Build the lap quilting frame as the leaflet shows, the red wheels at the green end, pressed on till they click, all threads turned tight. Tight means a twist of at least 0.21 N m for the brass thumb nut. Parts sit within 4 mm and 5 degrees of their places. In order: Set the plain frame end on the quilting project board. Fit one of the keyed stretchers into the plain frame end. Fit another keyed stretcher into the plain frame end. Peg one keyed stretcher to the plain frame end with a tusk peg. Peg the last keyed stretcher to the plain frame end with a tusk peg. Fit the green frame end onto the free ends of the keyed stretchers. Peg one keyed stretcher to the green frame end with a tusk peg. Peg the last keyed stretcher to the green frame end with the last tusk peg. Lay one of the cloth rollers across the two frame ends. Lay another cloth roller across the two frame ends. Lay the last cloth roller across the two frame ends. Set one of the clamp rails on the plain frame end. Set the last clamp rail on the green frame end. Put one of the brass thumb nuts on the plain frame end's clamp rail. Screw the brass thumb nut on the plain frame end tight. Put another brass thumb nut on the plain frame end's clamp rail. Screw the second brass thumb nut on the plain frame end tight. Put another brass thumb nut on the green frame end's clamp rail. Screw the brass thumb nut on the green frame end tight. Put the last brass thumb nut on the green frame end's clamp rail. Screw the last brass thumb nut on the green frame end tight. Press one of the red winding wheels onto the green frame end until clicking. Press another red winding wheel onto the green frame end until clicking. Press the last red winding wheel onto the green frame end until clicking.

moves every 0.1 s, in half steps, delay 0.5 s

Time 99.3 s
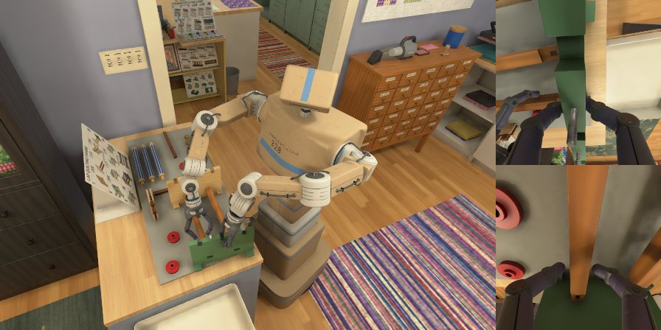C543 R460763423516593466591500542041t500471646i500529646e463677499 L485745404470595494529503404011t500513645i500486646e557662399

R500454520
R507450527e491460521
R525460531503500500500e489464523 Le496496505
R550476538504500499500e490478520
R568486540504500499500e492484516
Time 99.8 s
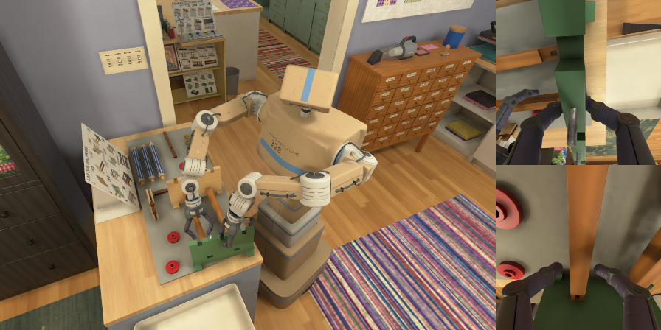C543 R460762424515593466591500542044t500470646i500530646e462675501 L485745404470595494529503404011t500513645i500486646e557662400

R574494540506500501500
R573496536506500501500
R568502532504500499500
R555514522504500499500
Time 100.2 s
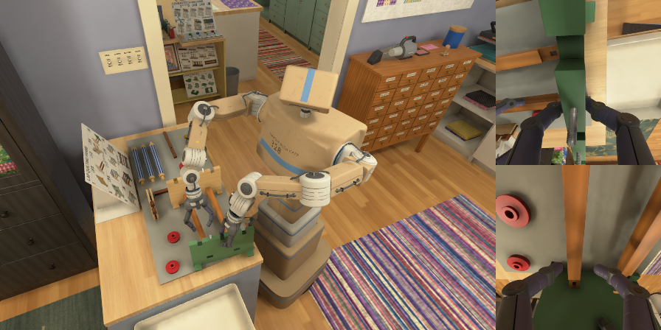C543 R463753429515593466591500542044t500470646i500530646e459667507 L484745404470595494529503404011t500513645i500486646e557661400

R535526507
R516524498
R507512500
hold
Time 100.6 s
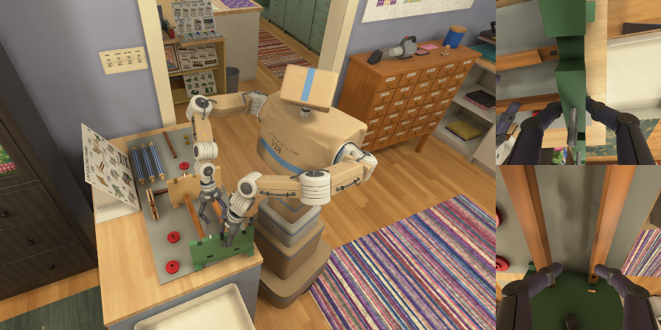C543 R476752436514594469591500541044t500470646i500530646e458665509 L485745404470595494529503404011t500513645i500486646e557661400

hold
R501496502
hold
hold
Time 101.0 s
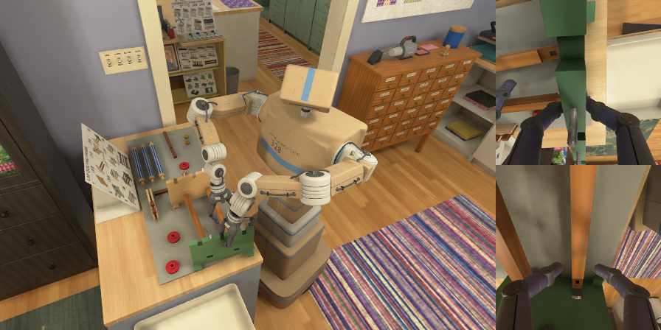C543 R483757438515595471591499541044t500470646i500530646e458667507 L485745404470595494529503404011t500513645i500486646e557661400

R500496500
hold
R500498500
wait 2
R506516498 L502494503
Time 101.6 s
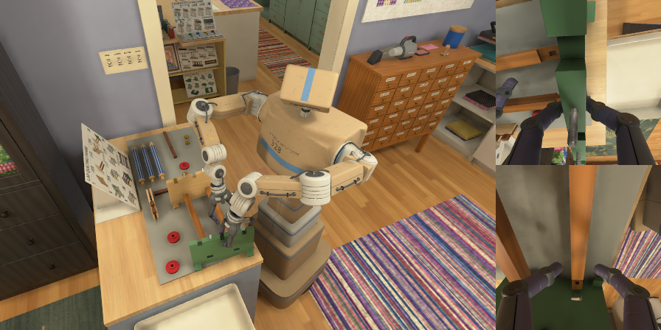C543 R484757438515595471591499541044t500470646i500530646e458668507 L485745404470595494529503404011t500513645i500486646e557661400

R508534494 L502494506
R509542491
R507534493
R505520496
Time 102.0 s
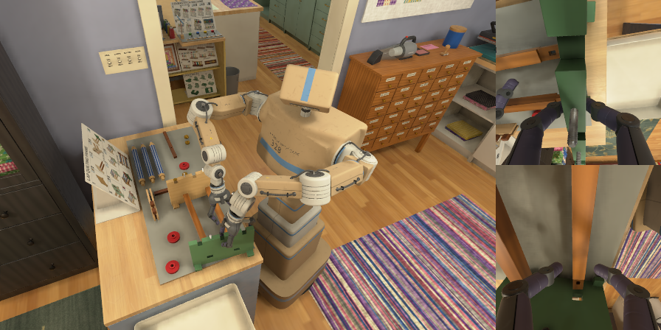C543 R483757438515595471591499541044t500470646i500530646e458668507 L485745404470595494529503404011t500513645i500486646e557661400

hold
hold
hold
Rt500504501i500496501
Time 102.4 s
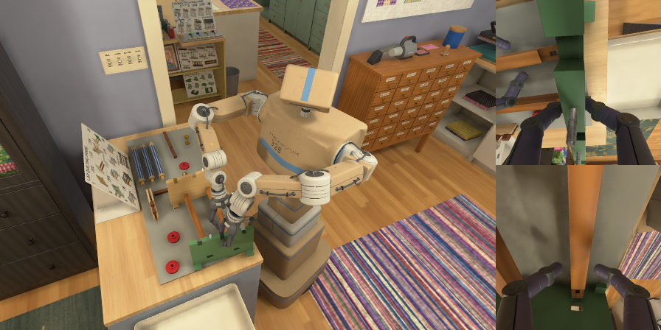C543 R484764436515595471591498541044t500470646i500530646e459672504 L484745405470595494529503404011t500513645i500486646e557661400

hold
Rt500504500i500496500
Rt500506500i500495500
Rt500506500i500494500
Rt500505500
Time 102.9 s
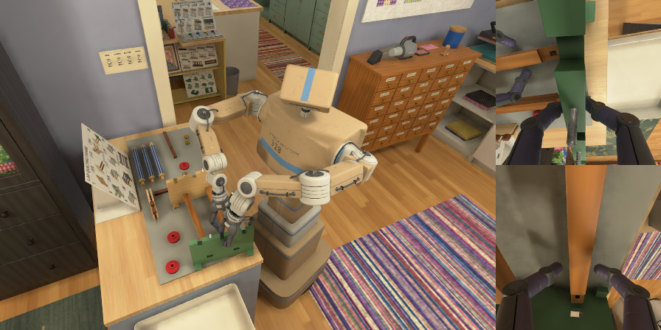C543 R485766436515595471591499541044t500470646i500530646e460674503 L484745405470595494529503404011t500513645i500486646e557661400

Rt500506500i500495500
Rt500506500i500494500
Rt500505500
Rt500501499i500498499
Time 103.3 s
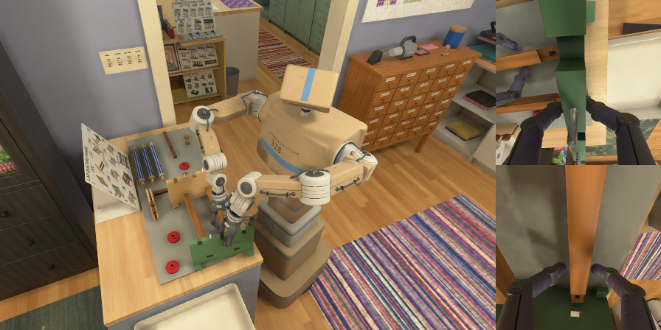C543 R485766436515595471591499541031t500477646i500524647e460674503 L484745405470595494529503404011t500513645i500486646e557661400

Rt500512495i500482493
Rt500523488i500466482
Rt500530483i500458473
Rt500529484i500459475
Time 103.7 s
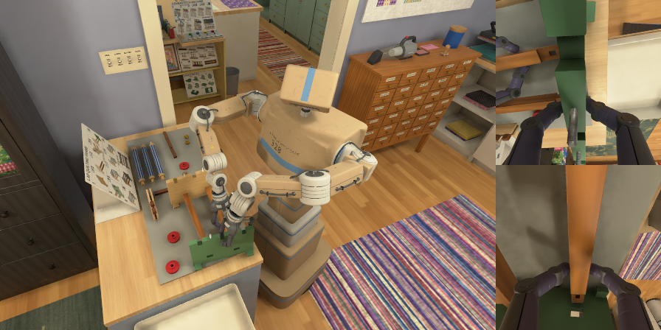C543 R485766436515595471591499541021t500482646i500520647e460674503 L484745405470595494529503404011t500513645i500486646e557661400

R502494503497498500500t500529484 L502494503
R502488503494500499500i500459475 L501494504
R501482502493500497500
R501480502493500497500
R501484502494500499500 L502494503
hold
R501496502
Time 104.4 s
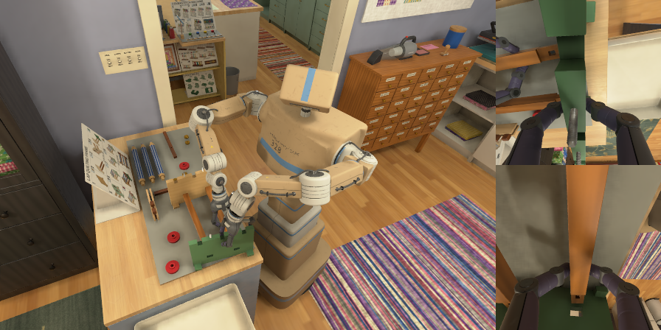C543 R485766436515594469591499542017t500484645i500518646e459674505 L484745405470595494529503404011t500513645i500486646e557661400

hold
hold
hold
hold
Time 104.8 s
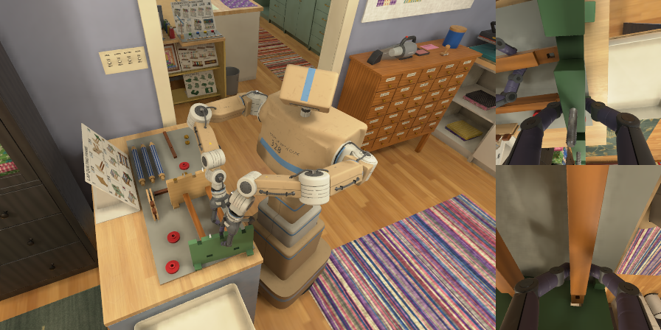C543 R485763436516593466591500542017t500484645i500518646e457673507 L484745405470595494529503404011t500513645i500486646e557661401

hold
R504498502
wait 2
R501496502
hold
L506494501
R501496502499502498500 L506494501500500503500
hold
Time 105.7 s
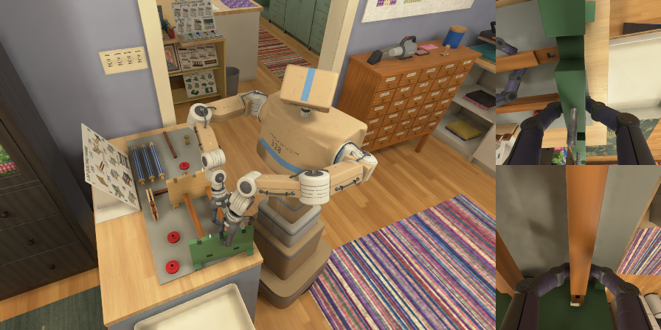C543 R485763436516593466591499542017t500484645i500518646e457673507 L484745405470595494529503404011t500513645i500486646e557661401

L504494502
hold
hold
hold
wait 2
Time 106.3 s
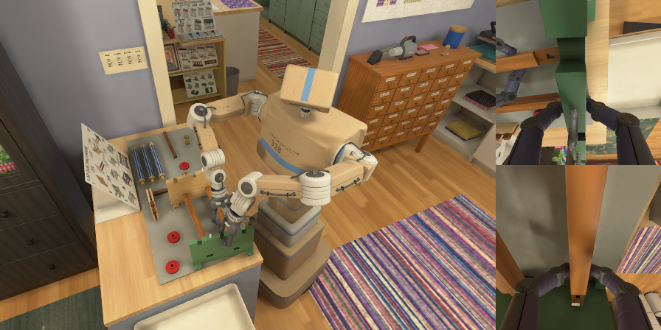C543 R485763436517592465591499541017t500484645i500518646e457674507 L484745405469595493529503404011t500513645i500486646e557661400

L501494502500498503500
L501494504500492503500
L500494507500488500500
L503494508
L502494506500496500500
L502494503500496500500
L502494503500496500500
hold
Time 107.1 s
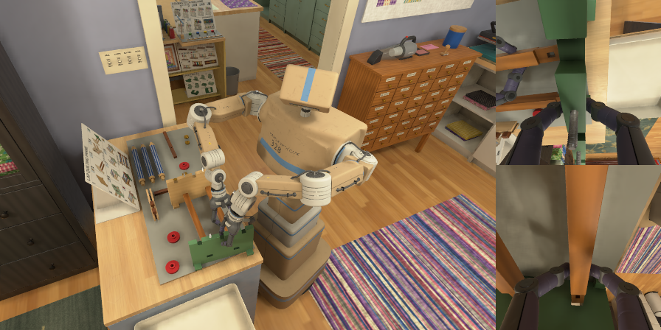C543 R485763436517592466591499541017t500484645i500518646e457674507 L484745405468594493531503405011t500513645i500486646e557661400

L504492505500496503500
hold
L502494503500496500500
L502494503502494499500
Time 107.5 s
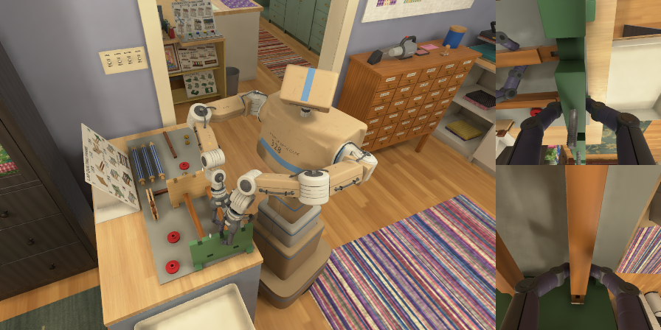C543 R485763436517592466591499541017t500484645i500518646e457674507 L484745406469595491536503407011t500513645i500486646e556662401

L502494503503494500500
L502494506
L502494506501498502500
hold
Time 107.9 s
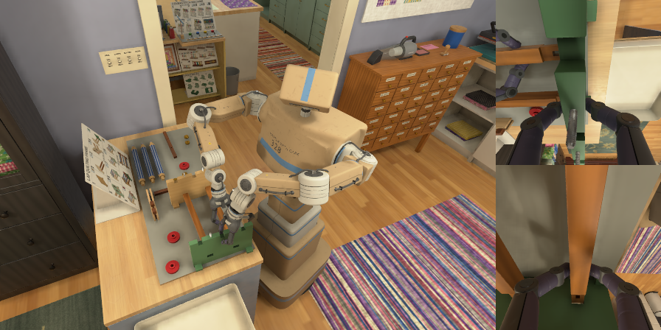C543 R485763436517592465591499541017t500484645i500518646e457674507 L484745407469594490538503408011t500513645i500486646e556662401

L502494503
hold
hold
Rt500519492i500471486 L502494503501500502500
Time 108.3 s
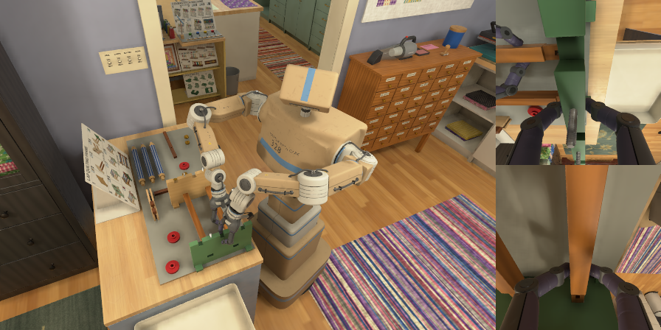C543 R485763436517592466591499541017t500484645i500518646e457674507 L484745407469595491541504409011t500513645i500486646e556662401

Rt500505499i500492498 L502492506
Rt500499500i500501500 L503492510
Rt500497500i500503500 L502492513
Rt500493500i500506500 L499492513
R501498502t500486500i500511500 L498492514
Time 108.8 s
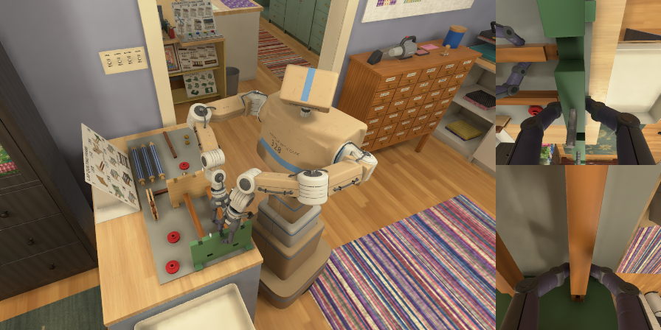C543 R485763436517592466591499541017t500484645i500518646e457674507 L484745408469595491542505409011t500513645i500486646e556662401

Rt500489500 L498494511
Ri500506500 L498494511
L498494511
L498492514
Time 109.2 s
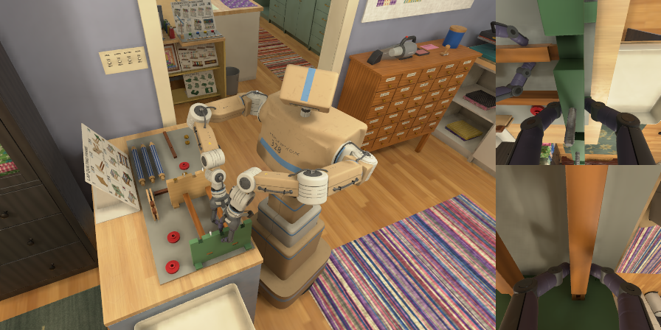C543 R485763436517592465591499541025t500480646i500522646e457674507 L483745410468594491542505409011t500513645i500486646e555662402

L499492513501500502500
L498492511
L500494510
L498494511
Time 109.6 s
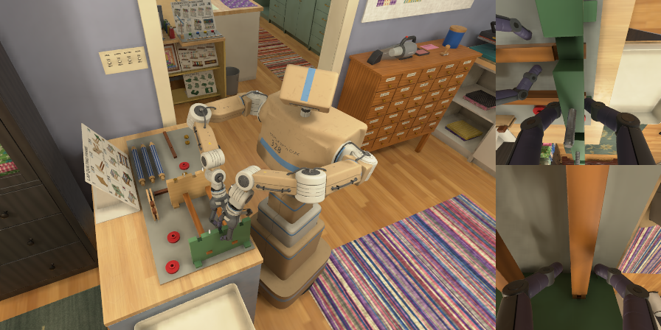C543 R485763436517592465591499541044t500469646i500530647e457674507 L482745412469594491542505409011t500513645i500486646e554662403

L498494511
L498494511
L499494513
L499492513
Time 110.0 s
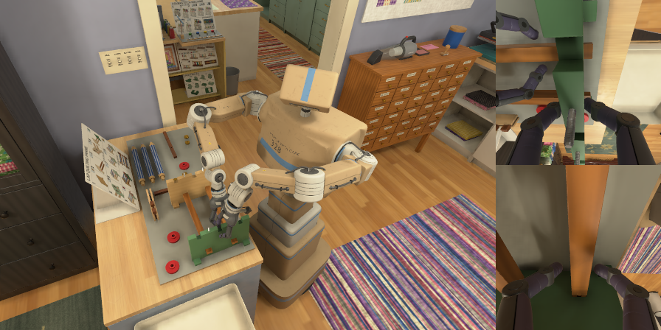C543 R485763436517592465591499541045t500469646i500530647e457674507 L481745414468594491542506409011t500513645i500486646e553662404

L498492511
L498492511
L500494510500500500500
L500496507499500498500
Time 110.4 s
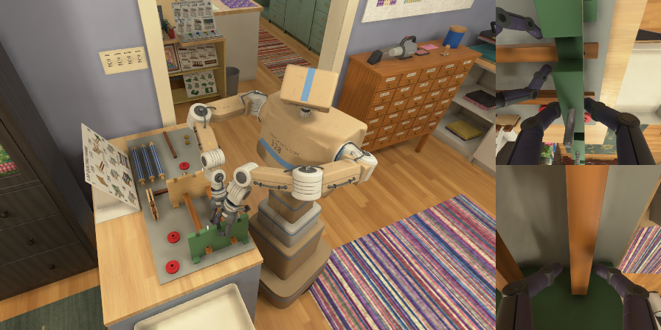C543 R485763436517592465591499541045t500469646i500530647e457674507 L480745416468594491541506409011t500513645i500486646e552663406

L502496503497500500500
L502496503
hold
hold
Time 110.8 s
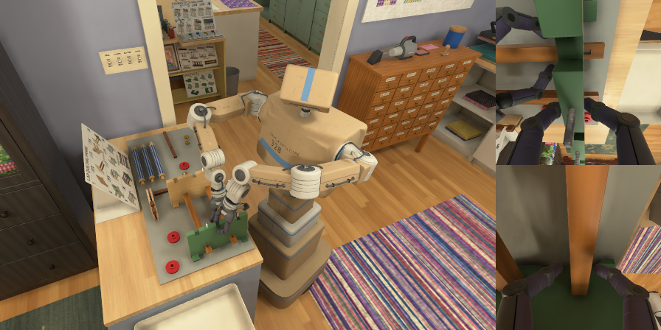C543 R485763436517592465591499541045t500469646i500530647e457674507 L479745418468594491542506409011t500513645i500486646e551663407

R497474510e501478504 Lt500475486i500538477
R494452519e496466515 L502496503t500488495i500519492
R492438526 L504496502499500498500t500501500i500499500
R490436530503500500500 L504496502t500503500i500498500
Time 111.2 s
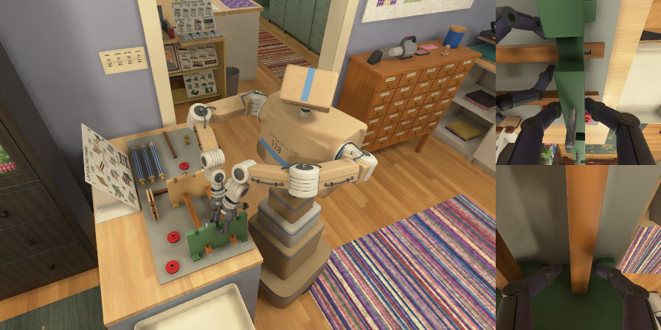C543 R485763436517592465591499541045t500469646i500530647e457674507 L479746418469594490542504409011t500513645i500486646e550663409

R483424542504500502500 L503496500500500500500t500504500i500496500
R480416554505500504500 L504494499t500512500i500487500
R476410566507500507500 L510480503t500516500i500486500
R474406573509502509500e503432562 L515462504t500511500i500489500
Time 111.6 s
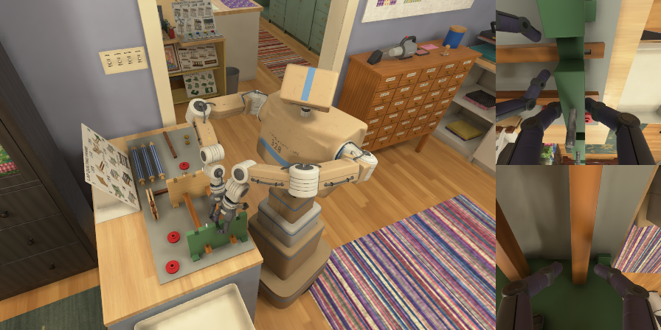C543 R484757438516592465591499541045t500469646i500530647e456669509 L479746418469594490542504409012t500514645i500485646e550663409

R470410578509502509500e506436570 L519452506
R469420584510502510500e506446573 L519450506
R465446595510502510500e502466575 L518450504
R462472604511502512500e499480577 L518450504
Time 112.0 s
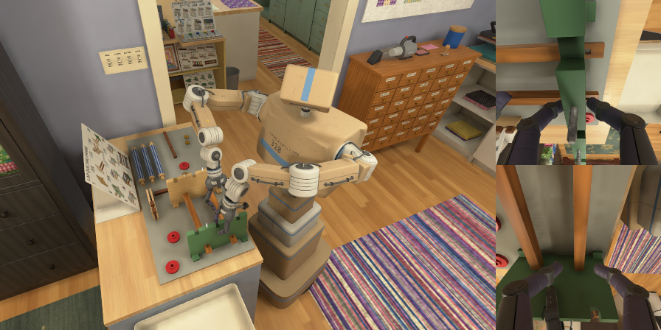C543 R478739450514594468591501541045t500469646i500530647e453656522 L480744419469595490542504409034t500526646i500475647e551662409

R458490612514502512500e499492580 L518456504
R458494612514502512500 L514464505
R458490612512504513500 L508480501
R458484612512504513500e514496581
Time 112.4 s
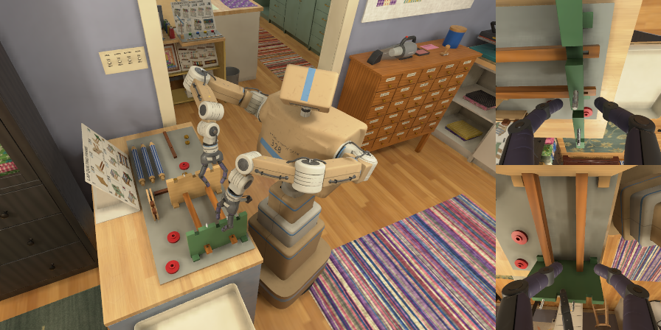C543 R472724465507596472592505539045t500469646i500530647e454646534 L482735420469594490542504409044t500531646i500470647e553657408

R460480605514502512500e522490575
R466478593513502511500e520498565
R474482573510502510500e512506548 L504498499
R482486553507502507500e508506531
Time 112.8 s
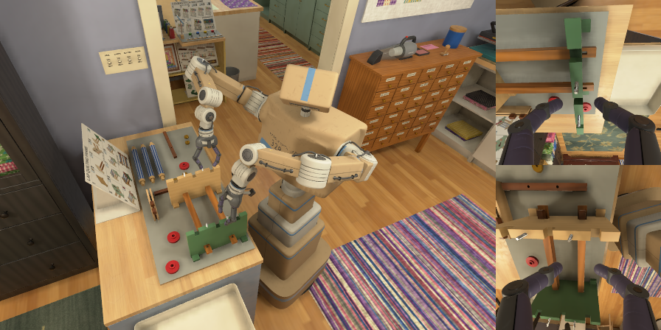C543 R463722488499598479592510538045t500469646i500530647e453644553 L485727421469594490542504409044t500531646i500470647e556652408

R491492529
hold
hold
hold
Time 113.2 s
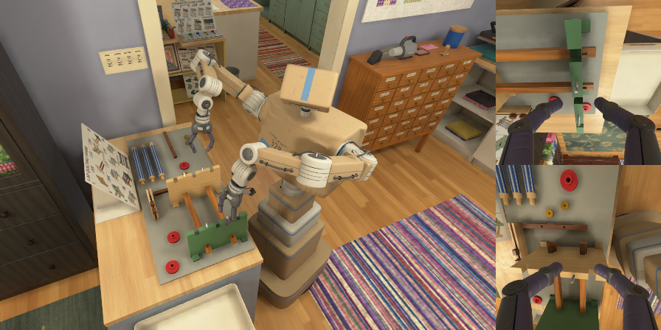C543 R454718509490598486592515537045t500469646i500530647e457644570 L485727420469595490542504409044t500531646i500470647e556651408

hold
hold
R504496499
hold
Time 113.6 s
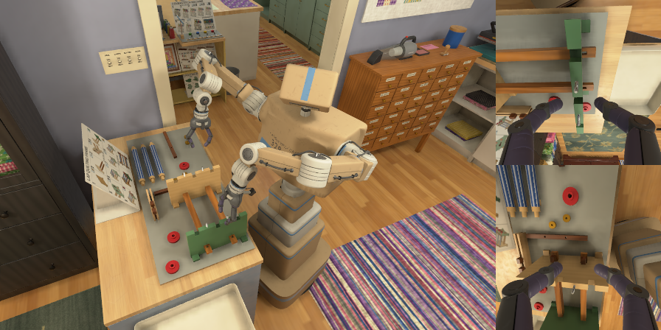C543 R452717514488599488592515537045t500469646i500530647e458645575 L485727420469595490542504409044t500531646i500470647e556651407

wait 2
R503492500e494504495 L503492500
R503480500e491498494 L503480500e494498499
R503464500e494478495 L503462500e494494495
R504450499e499460496 L504452499e492486496
R504440499e502452496 L504442499e493478500
R503448500e500456497 L504450499e494476502
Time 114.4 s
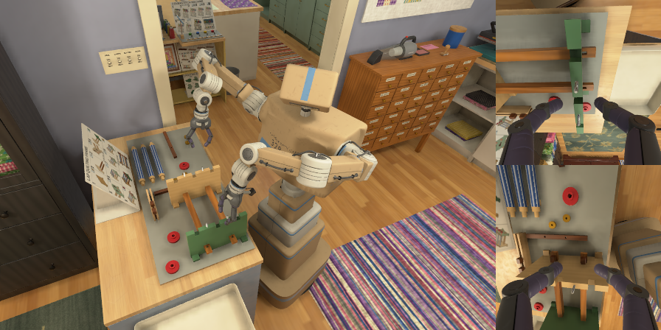C543 R452717514488599489592516537045t500469646i500530647e458645575 L485727421469595490542504409044t500531646i500470647e556651408

R503454500e500456497 L504454499e494476502
R503458500e499458496 L503458500e494476502
R504460499e498460497 L503460500e494478502
R504470499e495464496 L504472499e493480500
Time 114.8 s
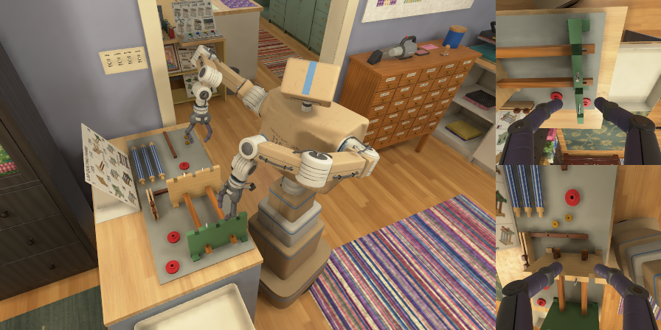C543 R452709514488599488592516537045t500469646i500530647e457641575 L485719421469595490541504409044t500531646i500470647e555649407

L504484499
R503494500
hold
hold
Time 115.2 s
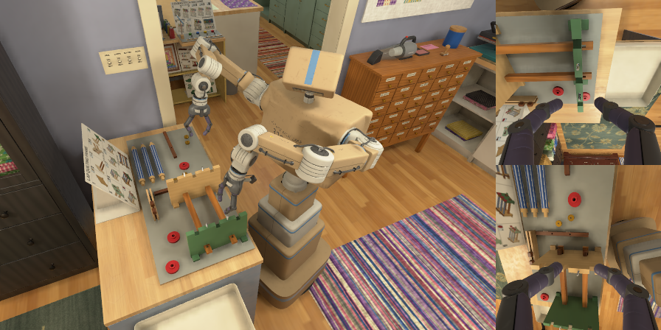C543 R452700514488599489592516537045t500469646i500530647e458631575 L485710421469595490541504409044t500531646i500470647e555643406

hold
hold
B499496493
B498488481
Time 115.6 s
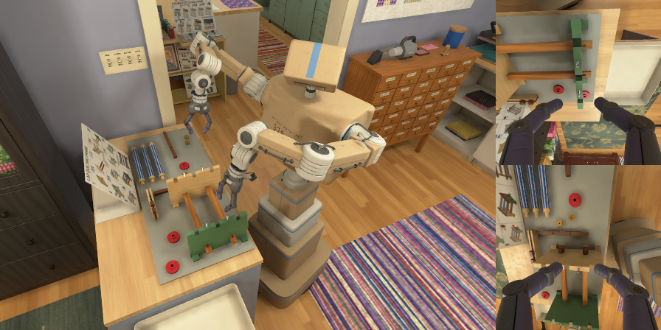C543 R452697514488599489592515537045t500469646i500530647e457626575 L485707420469595490542504409044t500531646i500470647e554641406

B497479467
B496472455
B494464443
B492459435
B491456428
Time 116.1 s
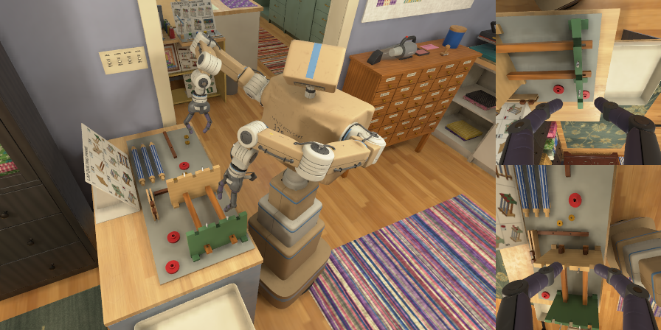C543 R452697515488599489592515536045t500469646i500530647e458627576 L485707421469595490541504409044t500531646i500470647e553641407

B490453423
B490452422
L504498499 B491453425
B492456429
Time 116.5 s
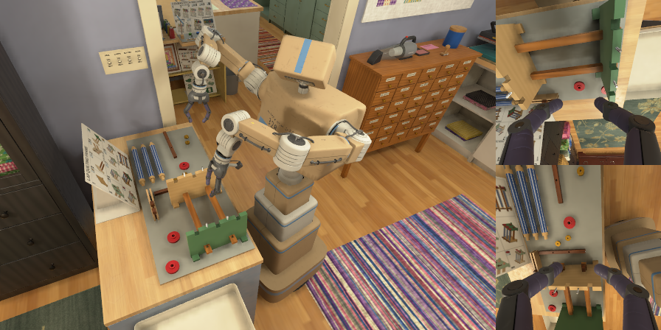C543 R448697544486599491596515522045t500469646i500530647e464627608 L466707446468595495527504404044t500531646i500470647e529641425

B492461437
B494467447
B495473457
B497481469
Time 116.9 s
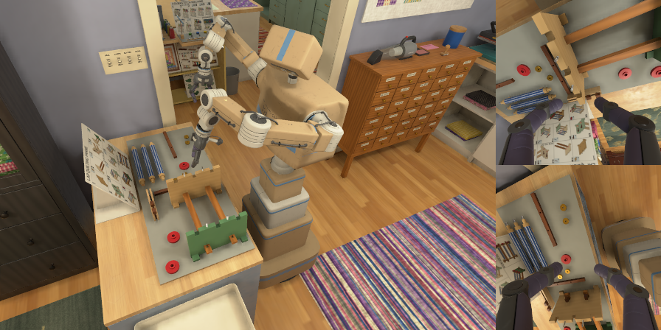C543 R450697588485599494599516500045t500469646i500530647e481627647 L447707488468595502505504400044t500531646i500470647e503641453

B498490484
B501495492
B505493487
B509487474
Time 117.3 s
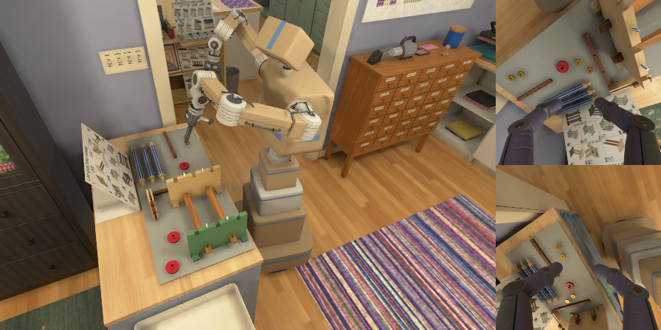C543 R458697618484599496598516485045t500469646i500530647e494626667 L439707520468595507489504401044t500531646i500470647e491641472

R500500507500500500500 B513480460
B517472447
B520467438
B522463430
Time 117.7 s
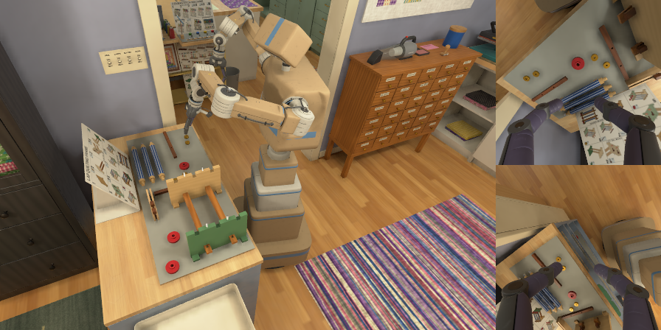C543 R463697629483599497596516479045t500469646i500530647e501626675 L437707533469595509483504402044t500531646i500470647e486641481

B523460425
B524458422
B524460424
B523460425
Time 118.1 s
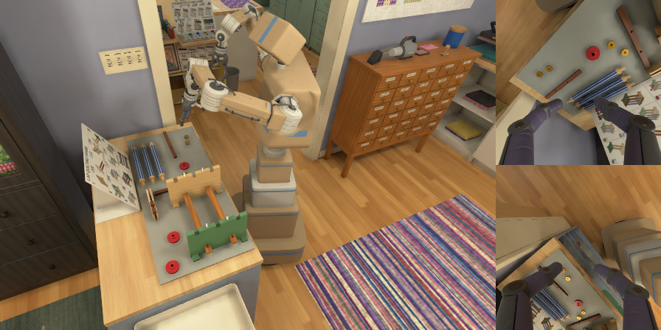C543 R465697645483599500594516468045t500469646i500530647e509626688 L430707552470595513472504404044t500531646i500470647e473641497

B521463431
B519468440
B516474449
B512480462
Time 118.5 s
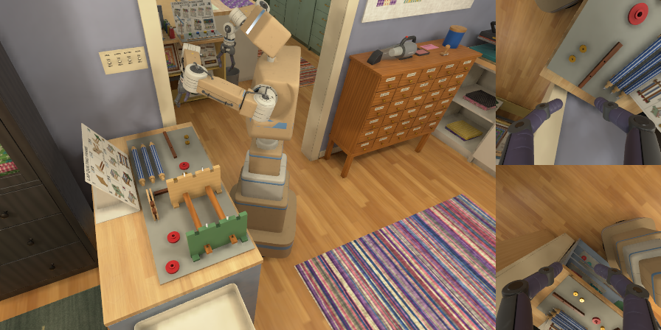C543 R478697682484599503583516447045t500469646i500530647e533626714 L421707600474595519450504413044t500531646i500470647e447641540

B508487476
B504495490
hold
hold
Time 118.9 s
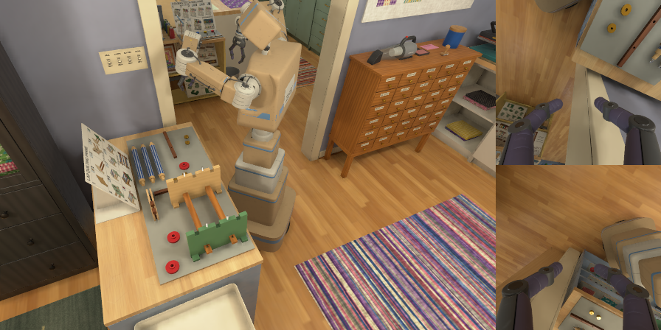C543 R494697707484599506572516432045t500469646i500530647e553626728 L422707638478595524435504425044t500531646i500470647e437641572

hold
hold
hold
hold
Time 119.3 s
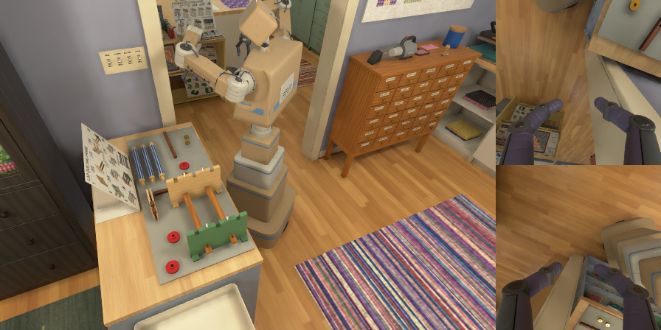C543 R500697715485599507567516428045t500469646i500530647e558626730 L424707650479595525430504429044t500531646i500470647e435641579

hold
L497504465500488497500t500496501i500505500e488496479
L492512434500474493500e476488453
L486518406501462487500t500496500e470478431
